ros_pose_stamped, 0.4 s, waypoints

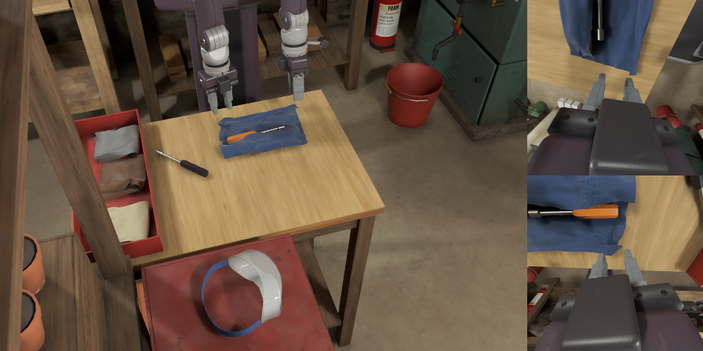R 379 -92 886, 1 0 -100, 27 -96 0, 33. L 372 128 882, 19 0 -98, -98 0 -19, 35. Base. Camera 1555 -219 1874, -66 14 -74, 23 97 -3
right_pose: {position: {x: 0.3788, y: -0.0917, z: 0.8858}, orientation: {x: 0.991, y: 0.137, z: 0.006, w: 0.001}}
right_gripper: {position: 0.0330}
left_pose: {position: {x: 0.3721, y: 0.1278, z: 0.8825}, orientation: {x: -0.704, y: 0.704, z: -0.066, w: 0.066}}
left_gripper: {position: 0.0352}
base: {forward: 0.0000, left: 0.0000, turn_left: 0.000}

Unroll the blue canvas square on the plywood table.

right_pose: {position: {x: 0.3958, y: -0.0978, z: 0.8938}, orientation: {x: 0.962, y: 0.273, z: -0.004, w: -0.001}}
right_gripper: {position: 0.0407}
left_pose: {position: {x: 0.3925, y: 0.1272, z: 0.8905}, orientation: {x: -0.705, y: 0.706, z: -0.045, w: 0.046}}
left_gripper: {position: 0.0351}
base: {forward: 0.0000, left: -0.0001, turn_left: 0.000}
